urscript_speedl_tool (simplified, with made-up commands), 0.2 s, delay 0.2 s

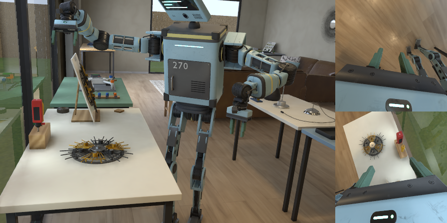R -531 120 1662, 4 83 -56, -100 0 -7, 98. L 359 486 1425, 0 100 0, -74 0 67, 45. Base. Camera 598, 1 27 96, 100 -5 0

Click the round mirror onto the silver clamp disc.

right: speedl(in_tool([0.000, 0.000, 0.000, 0.00, 0.00, 0.00]), a=5)
right: rq_move(28)
left: speedl(in_tool([0.000, 0.000, 0.000, 0.00, 0.00, 0.00]), a=5)
left: rq_move(150)
set_base([-0.280, -0.145, 0.16])
